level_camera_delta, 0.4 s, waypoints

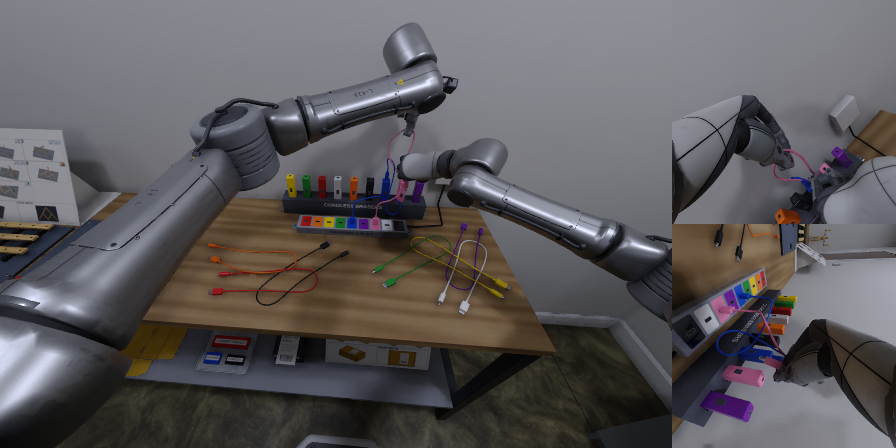R 206 381 625, 6 60 80, -99 -3 10, 0, tips 17 45 136, 19 55 136, 7 49 68, -11 47 61. L 196 263 650, 5 99 13, -38 14 -92, 0, tips 19 -47 123, 20 -57 124, 7 -49 68, -11 -47 60. Base. Head 4 42. Camera 557, 0 68 74, 100 0 0

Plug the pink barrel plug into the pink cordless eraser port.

R500500500500500500511t498486499i498514500m500499512r500497511 L500500500500500500501t501490496i502511494m500500500r500500500 B500500500 E500500
